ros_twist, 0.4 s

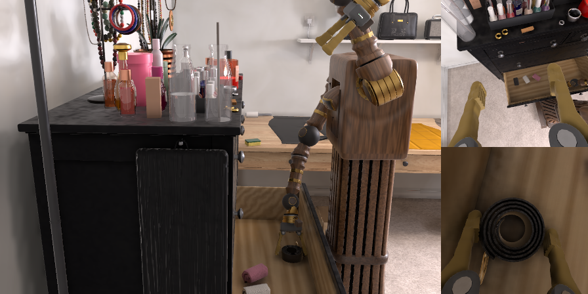R 281 56 21, 0 52 -85, 100 1 1, 100. L 277 479 872, 68 -10 -73, -1 -99 13, 100. Camera 485 1637 926, 5 -96 -28, -100 -6 0

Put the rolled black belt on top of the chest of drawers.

right_twist: {linear: {x: 0.001, y: 0.001, z: 0.000}, angular: {x: 0.01, y: 0.01, z: 0.00}}
right_gripper: {position: 0.063}
left_twist: {linear: {x: 0.000, y: 0.000, z: 0.000}, angular: {x: 0.00, y: 0.00, z: 0.00}}
left_gripper: {position: 0.100}
